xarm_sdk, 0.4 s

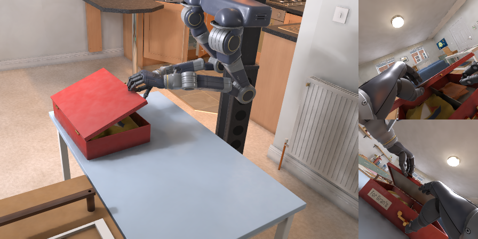R 383 -1 126, 63 51 -58, 45 37 82, 96, tips 15 -12 123, 21 106 124, 4 106 125, -13 107 122, -28 105 102. L 434 135 205, 70 -28 -65, -68 1 -74, 13, tips 15 -33 124, 21 -61 126, 4 -61 125, -12 -61 121, -27 -63 109. Base. Camera 639 1438 776, -27 -84 -48, -96 27 6
right.set_servo_cartesian([382.5, -1.5, 125.8, 125.4, 0.0, 129.0])
right.set_gripper_position(850)
right.move_thumb(15.1, -12.4, 122.8)
right.move_index(20.7, 106.1, 123.9)
right.move_middle(3.5, 106.0, 125.0)
right.move_ring(-12.6, 107.1, 121.8)
right.move_little(-28.4, 104.7, 102.0)
left.set_servo_cartesian([434.5, 134.6, 204.8, -131.5, -10.6, -102.5])
left.set_gripper_position(114)
left.move_thumb(14.9, -32.9, 124.4)
left.move_index(21.0, -61.1, 125.6)
left.move_middle(4.0, -60.6, 125.2)
left.move_ring(-12.5, -61.1, 121.3)
left.move_little(-27.5, -63.1, 109.4)
base.move(0.0, 0.0, 0.0)

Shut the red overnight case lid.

right.set_servo_cartesian([382.6, -1.5, 125.7, 125.3, 0.1, 129.0])
right.move_thumb(15.2, -12.2, 122.6)
right.move_index(20.8, 106.3, 123.8)
right.move_middle(3.6, 105.5, 125.4)
right.move_ring(-12.6, 107.1, 121.9)
right.move_little(-28.1, 104.0, 102.5)
left.set_servo_cartesian([430.6, 133.4, 195.5, -130.3, -9.9, -103.1])
left.set_gripper_position(102)
left.move_thumb(14.2, -35.0, 123.6)
left.move_index(21.0, -61.0, 125.6)
left.move_ring(-12.4, -60.9, 121.3)
base.move(0.1, 0.0, 0.0)
